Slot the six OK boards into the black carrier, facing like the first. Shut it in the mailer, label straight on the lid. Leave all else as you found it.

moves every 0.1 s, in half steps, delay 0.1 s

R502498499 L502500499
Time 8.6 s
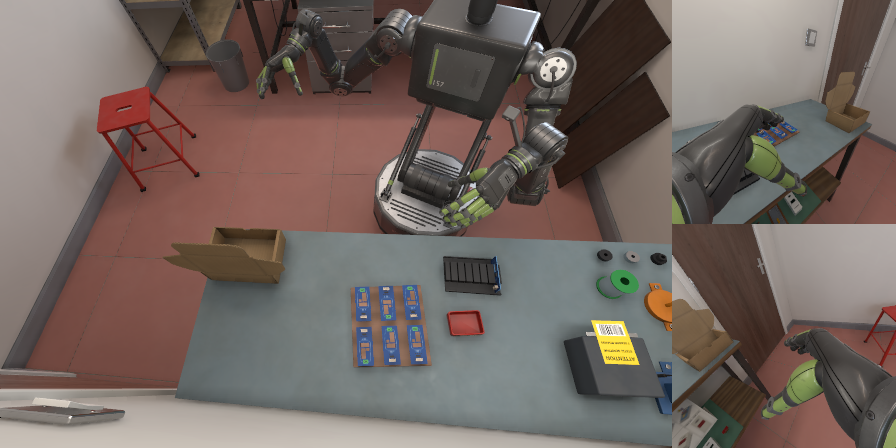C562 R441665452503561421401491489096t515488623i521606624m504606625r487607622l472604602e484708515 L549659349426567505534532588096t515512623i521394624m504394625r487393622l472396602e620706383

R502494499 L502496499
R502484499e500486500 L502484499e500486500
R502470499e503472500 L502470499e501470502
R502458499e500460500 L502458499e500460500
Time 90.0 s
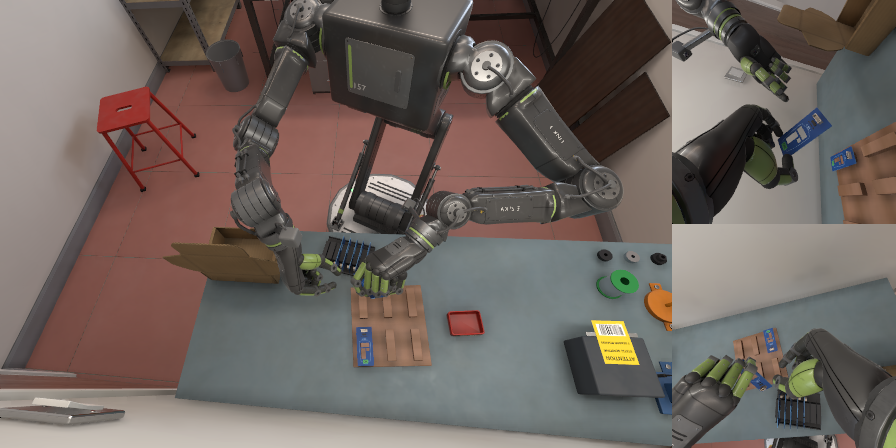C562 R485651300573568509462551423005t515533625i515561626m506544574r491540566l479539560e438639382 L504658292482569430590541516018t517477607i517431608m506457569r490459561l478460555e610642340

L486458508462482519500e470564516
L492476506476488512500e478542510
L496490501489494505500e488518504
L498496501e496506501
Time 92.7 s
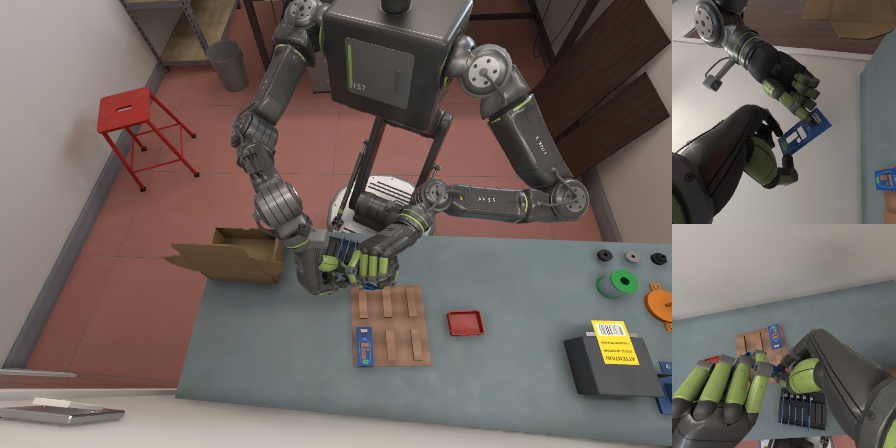C562 R492654301569571511462549421000t515539624i517552626m506544574r491540565l479539559e438635381 L502650292483547414581556515018t517477607i517431608m506457569r490459561l478460555e605655343

Rm500500497r500500497 Lt499498499i501503500
Ri501489496m500500497r499500497l501501497 Lt499499500i500501500
Rm500500497 Lt500501500i500499500
Rm500500497r500500497l500500498 Lt500504500i500497499
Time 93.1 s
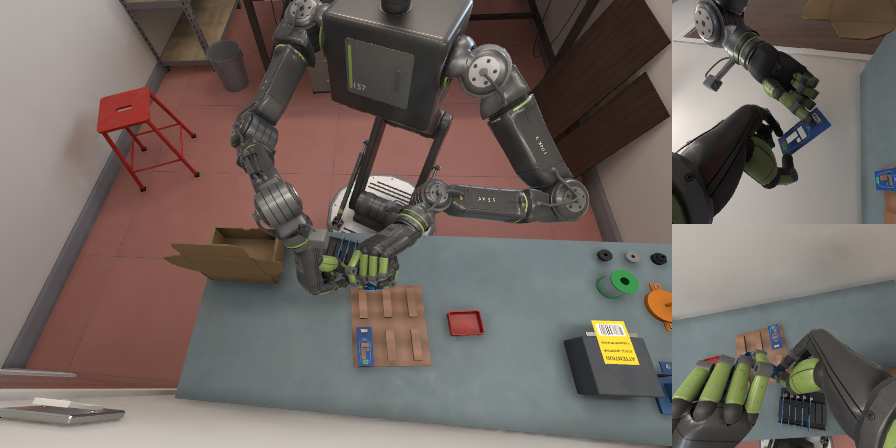C562 R492654301569571511462549422000t515540624i517551626m506544569r490540561l479540555e438635381 L502650292483547414581556515018t517477607i517431608m506457569r490459561l478460555e605655343

Rm500500497r500501497l500500498 Lt498506500i499495499
Rt501510497i502490496m500500497l500500498 Lt499507501i499493500m500500503r500500502l500500502
Rm500500497r500501498l500501498 Lt499503500m500500504l500501502
Rm500500497r500501498 Lt500501500m500500504l501501503
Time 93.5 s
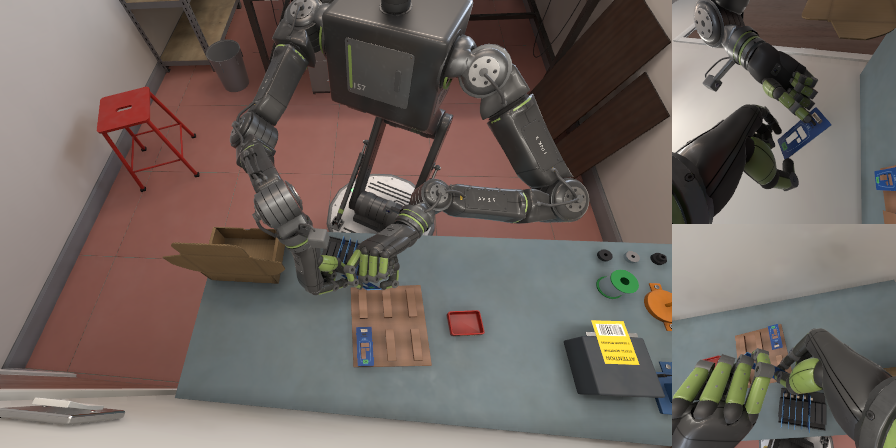C562 R492654301569571511462549421000t515540624i517551625m506544566r490541558l479540553e438635381 L502650292483547414581556515028t516484607i516424607m506457570r490459562l478460556e605655343

Rm500501498l500501499 Lr500500502l500500502
Lm500500502l500500502
Rm500501499r499501499l500501499 Lm500500501r500500502l500500501
Lr500501501
L499496506r500501501
L500490514r500501501
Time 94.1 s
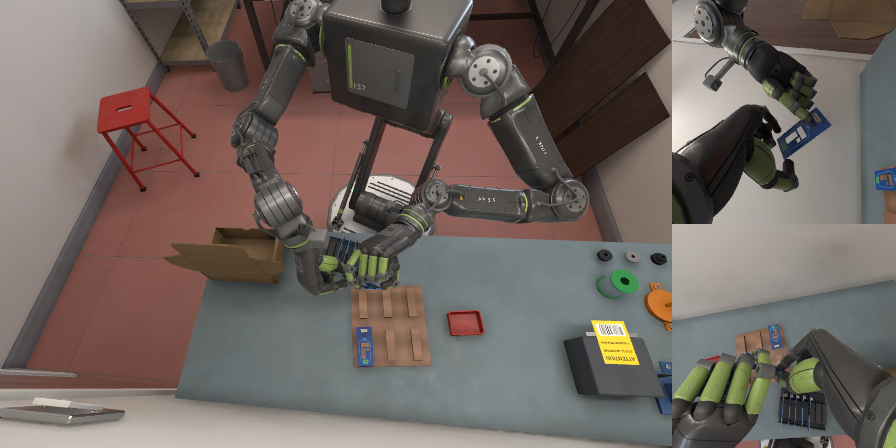C562 R492654301569571511462549421000t515540624i517551626m506545563r490542556l478542551e438635381 L502650292483547414581556515029t516484607i516423608m506457574r490459565l478461559e605655343

L504484527
R499498506498496501500 L509474540
R499500508495492503500 L510472546503502498500
R493506515486478508500 L507490524513506491500
